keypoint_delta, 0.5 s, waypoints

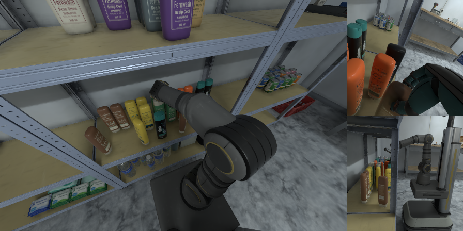R 58 434 425, 1 93 36, 100 1 -5, 28, tips 13 16 105, 17 56 105, 4 57 106. Base. Camera 639, 0 75 66, 100 0 0

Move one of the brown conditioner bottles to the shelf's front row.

R474516504513499499484499501t503532488i500479492m500486494 B500500500
